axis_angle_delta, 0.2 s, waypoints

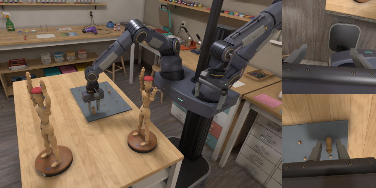R 579 -214 42, 0 0 -100, 100 -9 0, 36. L 240 255 265, 0 0 -100, 0 -100 0, 110. Base. Camera 919 642 707, -53 -67 -52, -81 58 7

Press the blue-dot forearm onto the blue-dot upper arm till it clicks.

right position: 0.0 0.0 -1.8; rotation: 0.07 -0.99 0.16 0.2
left position: 0.0 0.0 0.0
base: 0.0 0.0 0.0
